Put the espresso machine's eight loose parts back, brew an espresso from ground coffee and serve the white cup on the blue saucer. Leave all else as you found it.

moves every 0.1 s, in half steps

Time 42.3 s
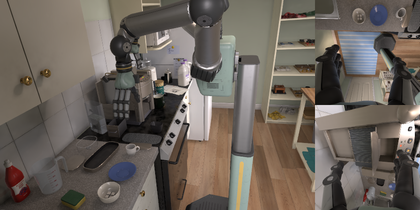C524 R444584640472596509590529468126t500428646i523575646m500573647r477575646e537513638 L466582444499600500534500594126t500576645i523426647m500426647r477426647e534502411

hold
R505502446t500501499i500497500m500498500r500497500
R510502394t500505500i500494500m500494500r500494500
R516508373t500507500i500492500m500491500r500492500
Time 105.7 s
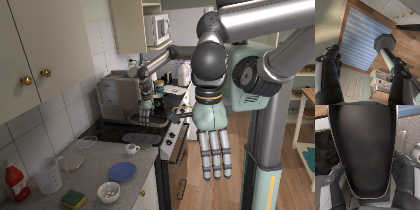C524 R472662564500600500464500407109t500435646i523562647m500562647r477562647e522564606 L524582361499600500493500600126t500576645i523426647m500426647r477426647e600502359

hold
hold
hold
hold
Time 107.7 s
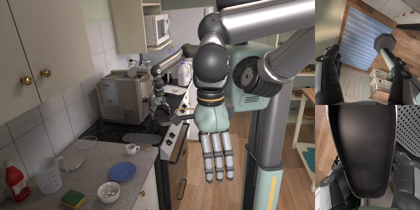C524 R493667587500600500406500466109t500435645i523562647m500562647r477562647e549566621 L526583361499600500493500600126t500576645i523426647m500426647r477426647e602503359

R513508557500546500500
R509510556500546500500
R506512556500548500500
R504512556500546500500
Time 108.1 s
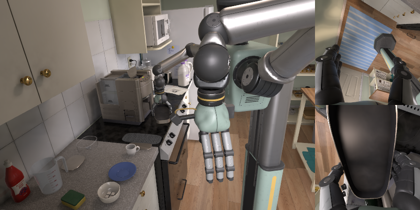C524 R495669600500600500400500501109t500435645i523562647m500562647r477562647e556566623 L526583361499600500493500600126t500576645i523426647m500426647r477426647e601503359

R501514554501544501500
R497514546501538501500
R497512537500532500500
R497506519500518500500
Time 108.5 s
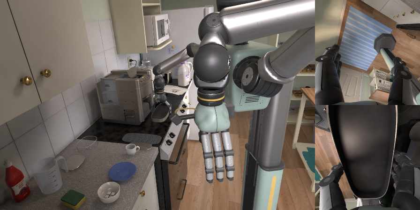C524 R494672610500600500404500528109t500435645i523562647m500562647r477562647e558566624 L526583361499600500493500600126t500576645i523426647m500426647r477426647e601503359

hold
R502498494501500501500
hold
hold
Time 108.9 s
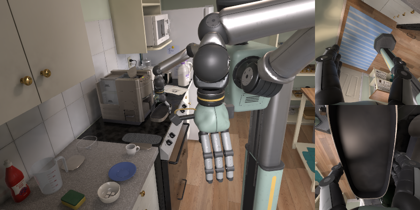C524 R493673612500600500405500533109t500435645i523562647m500562647r477562647e558566624 L526583361499600500493500600126t500576645i523426647m500426647r477426647e601503359

hold
hold
R504498496
R507496495
R507496495
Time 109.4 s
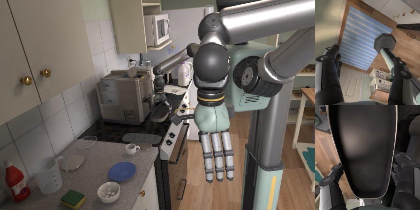C524 R494673612500600500405500532109t500435645i523562647m500562647r477562647e558566624 L526583361499600500493500600126t500576645i523426647m500426647r477426647e601503359

hold
hold
hold
R499510510499500499500
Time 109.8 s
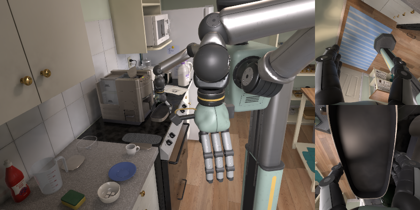C524 R494673612500600500405500532109t500435645i523562647m500562647r477562647e558566624 L526583361499600500493500600126t500576645i523426647m500426647r477426647e601503359

R497522524
R495528530499500499500
R496526529499500499500
R497528524
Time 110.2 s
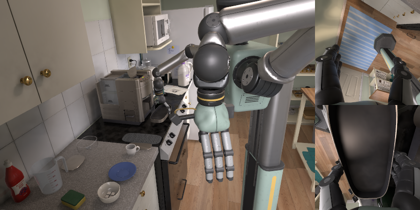C524 R492679619501600498405502532109t500435645i523562647m500562647r477562647e555567623 L526583361499600500493500600126t500576645i523426647m500426647r477426647e601503359

R498532520501500499500e471508490
R499536507
R501534501500500500500
R504524498
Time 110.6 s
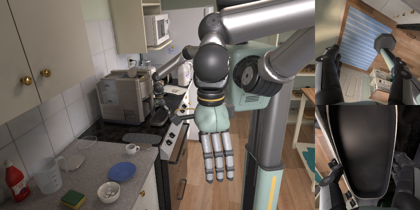C524 R492687622502600498405503532109t500435645i523562647m500562647r477562647e551569621 L526583361499600500493500600126t500576645i523426647m500426647r477426647e601502359

hold
hold
hold
hold
hold
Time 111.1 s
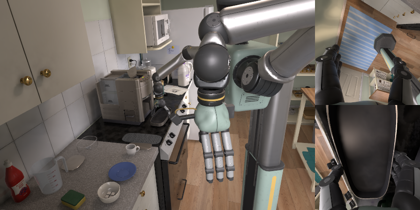C524 R492688622502600498405502532109t500435645i523562647m500562647r477562647e551569621 L526583361499600500493500600126t500576645i523426647m500426647r477426647e602502359

R502500494
R504506496
R504510496
R504510496
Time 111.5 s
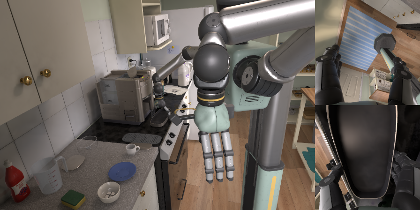C524 R492689622502600498405502532109t500435645i523562647m500562647r477562647e550570621 L526583361499600500493500600126t500576645i523426647m500426647r477426647e601502359

R504508496
R504508498501500501500
R503496497 L505502494
Ri500489501r500488502
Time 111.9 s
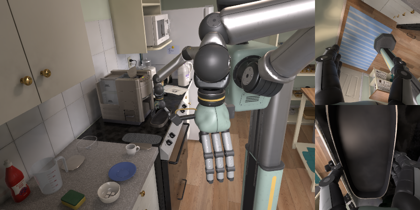C524 R492690622501600499405501532109t500434645i523561647m500561647r477561647e550570621 L526583360499600500493500600126t500576645i523426647m500426647r477426647e602502359

R503498497 L503502497
hold
hold
hold
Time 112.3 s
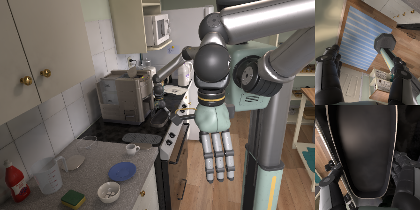C524 R492690622501600499405502532109t500434645i523561647m500561647r477561647e550570621 L526583361499600500493500600126t500576645i523426647m500426647r477426647e602502359

R504498496t500517502i500492501m500491501r500491501
Rt500506502i500497501m500496501r500497501
Rt500499500i500501500m500501500r500501500
hold
hold
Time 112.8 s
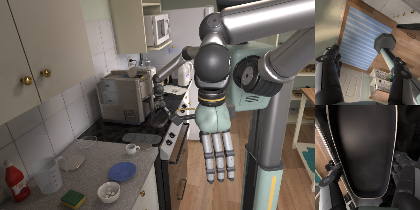C524 R492690622501600499405502532113t500432645i523563647m500563646r477563647e550570621 L526583361499600500493500600126t500576645i523426647m500426647r477426647e602502359

Rt500499500i500501500m500501500r500501500
Rt500498500i500503500m500503500r500503500
Rt500494500i500507500m500508500r500507500
Rt500494500i500508500m500508500r500507500
Rt500496500r500505500
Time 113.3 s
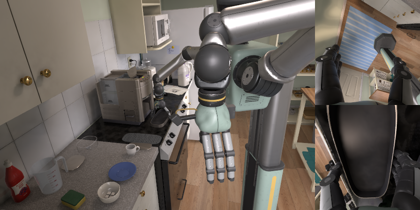C524 R492690622501600499405501532123t500428645i523569647m500569646r477568647e550570621 L526583360499600500493500600126t500576645i523426647m500426647r477426647e602502359

Rt500499500
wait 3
R504498496
R506480487
R508458475
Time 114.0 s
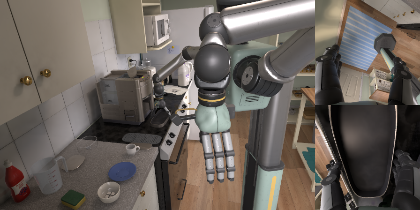C524 R492688621501600499405501532126t500426645i523572647m500572646r477572647e551570621 L526583361499600500493500600126t500576645i523426647m500426647r477426647e602502359

R511448470
R509446468
R511448470
R508448470
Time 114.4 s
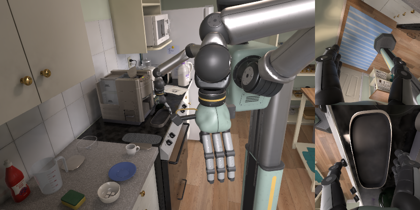C524 R494677615501600499405501532126t500426645i523572647m500572646r477572647e556566623 L526583360499600500493500600126t500576645i523426647m500426647r477426647e602502359

R506468481
R502490491
hold
hold
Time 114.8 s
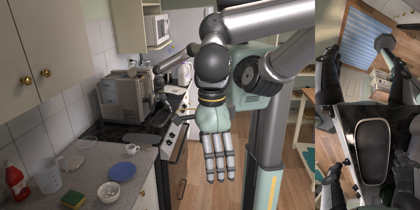C524 R494672613501600499405501532126t500426645i523572647m500572646r477572647e558566624 L526583360499600500493500600126t500576645i523426647m500426647r477426647e602502359

hold
Ri500504499r500504498
Ri500514494m500501500r500513494
Rt500499500i500522489r500519491
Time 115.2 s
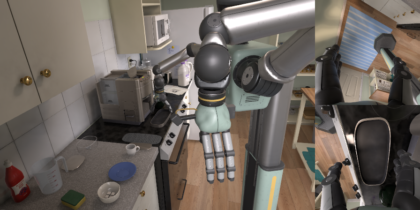C524 R494672613501600499405501532126t500426645i523581643m500573646r477580644e558566624 L526583360499600500493500600126t500576645i523426647m500426647r477426647e602502359

Ri500520488m500501500r500522488
Rt500499500i500515489r500516490
Ri500510492r500511491
Rr500507494
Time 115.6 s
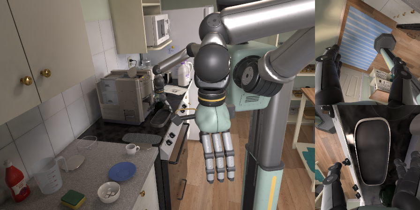C524 R494672613501600499405502532126t500425644i523600631m500574646r477599632e558566624 L526583361499600500493500600126t500576645i523426647m500426647r477426647e602502359

hold
R502498494500498500500t500502500m500498500
R504496480499476501500t500506500m500494500
R505494464500452503500t500509500m500491500
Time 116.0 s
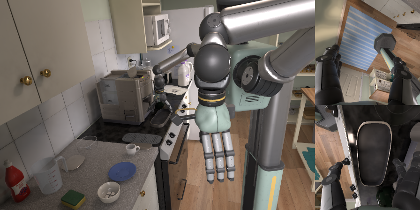C524 R494672611501600498402501520123t500429645i523602629m500569647r477603629e558565624 L526583361499600500493500600126t500576645i523426647m500426647r477426647e602502359

R503492457502440504500t500510500m500490500
R500492455502436504500t500510500m500490500
R497494455502436504500t500509500m500490500
R494496455503436505500t500507500m500489500
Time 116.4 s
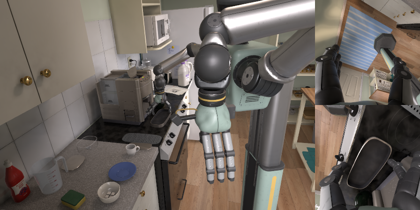C524 R494670603498600499402498478101t500439645i523602629m500558647r477603629e557566624 L526583360499600500493500600126t500576645i523426647m500426647r477426647e602502359

R493496457504436504500t500506500m500489500
R492496458504438504500t500506500m500489500
R490496457504438504500t500507500m500489500
R490496457504438504500t500508499m500489500
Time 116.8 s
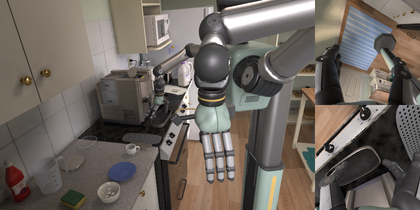C524 R491669593494600501428496431078t500447645i523602629m500543646r477603629e554566623 L526583361499600500493500600126t500576645i523426647m500426647r477426647e602502359

R490498457506438502500t500509499m500488500e484498497
R489498458506438502500t500509500m500495500e481496494
R485496457506438502500t500509500m500495500
R486498458507438504500t500509500
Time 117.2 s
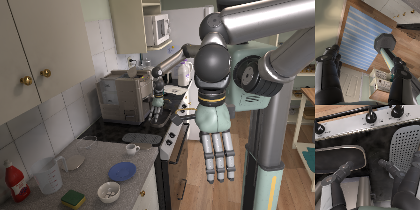C524 R488669585491600501468498405061t500456645i523602629m500535647r477603629e549566621 L526583360499600500493500600126t500576645i523426647m500426647r477426647e602502359

R486500458507438504500t500509500
R486500458507438504500t500505500
R485498460509438502500t500505500
R485498460510438504500t500502500m500496500r500499501
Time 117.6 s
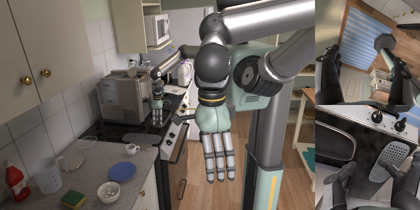C524 R484669577487599502516504401052t500463645i523602629m500533647r477603629e543567618 L526583361499600500493500600126t500576645i523426647m500426647r477426647e602502359

R483500459510438504500t500506499i500497503m500489498r500496504
R483500459511438502500t500502500i500501500m500501500r500500501e480498490
R483500459511438502500e481496491
R482500460511438502500m500506501e482500490
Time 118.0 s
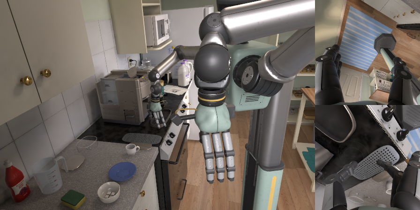C524 R480669568484599503559512420048t500466645i523602630m500532646r477602630e535567615 L526583360499600500493500600126t500576645i523426647m500426647r477426647e602502359

R483500461511438502500r500501499e485498492
R483500461511438502500
R485500460511438502500
R483500461514438502500r500502498
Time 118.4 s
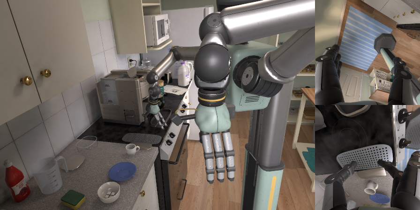C524 R476669562481598503586518452050t500465645i523601630m500533647r477601631e528567610 L526583361499600500493500600126t500576645i523426647m500426647r477426647e602502359

R482500460514438502500
R482500460514438502500
R482500460514438502500
R482500460517438502500
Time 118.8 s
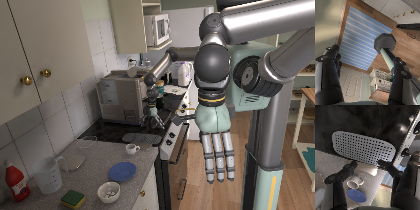C524 R471669554478597504598522499050t500465645i523601630m500533647r477601631e521567605 L526583360499600500493500600126t500576645i523426647m500426647r477426647e602502359

R481500462517440502500e482494484 L503502497
R481502462517440502500e484492485
R481502462517438502500e487494488
R481502462517438502500e488496487
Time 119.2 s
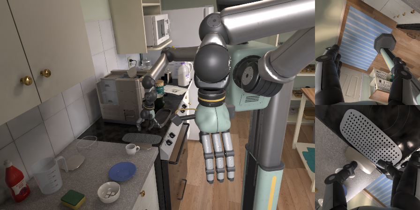C524 R466669545474596505584520551050t500465645i523601630m500533647r477601631e514565598 L526583361499600500493500600126t500576645i523426647m500426647r477426647e602502359

R481500462518440500500
R481500462518440500500
R482502463518440500500
R482502463520440502500
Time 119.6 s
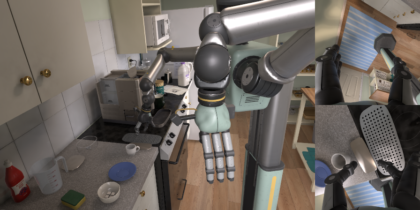C524 R461669537471596506552510585050t500465645i523601630m500533647r477601631e508564590 L526583361499600500493500600126t500576645i523426647m500426647r477426647e602503359

R481500462520440502500
R482500463518444500500
R490500475513464501500
R496500489506486500500
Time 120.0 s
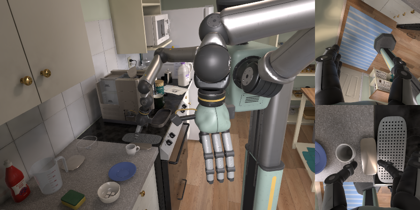C524 R457669532469595507521500598050t500465645i523601630m500533647r477601631e503563583 L526583360499600500493500600126t500576645i523426647m500426647r477426647e602503359

hold
hold
hold
hold
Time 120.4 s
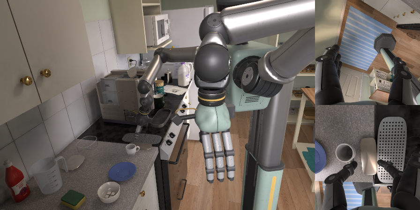C524 R457669532469595506521500598050t500465645i523601630m500533647r477601631e503563583 L526583361499600500493500600126t500576645i523426647m500426647r477426647e602503359

R500524503
R496546507500502503500e511520518
R496550507
R497542503
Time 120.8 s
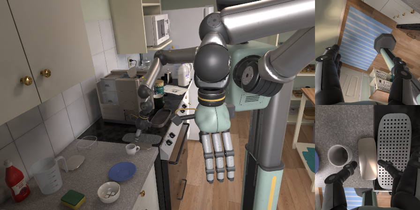C524 R456678533468594507521500598050t500465645i523601630m500533647r477601631e503566582 L526583361499600500493500600126t500576645i523426647m500426647r477426647e602502359

R499538501
R499532499
R499526499
R499522499
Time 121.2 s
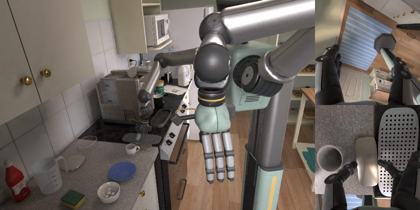C524 R455684534468594507522500598050t500465645i523601630m500533647r477601631e502571581 L526583361499600500493500600126t500576645i523426647m500426647r477426647e602502359

R500520497
R500518497
R500512497
R501504499
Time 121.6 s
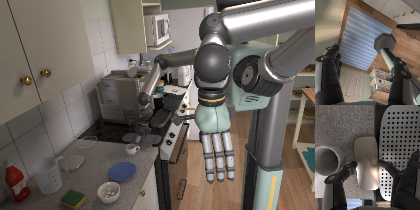C524 R455688534468594507521501598050t500465645i523601630m500533647r477601631e502573580 L526583361499600500493500600126t500576645i523426647m500426647r477426647e602502359

hold
hold
hold
R501500496501500499500
R501502493501498499500
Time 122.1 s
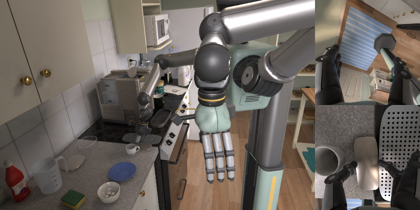C524 R455687534468595507521500598050t500465645i523601630m500533647r477601631e502573580 L526583361499600500493500600126t500576645i523426647m500426647r477426647e602502359

R502508494
R503512497
R503512497
R503512497
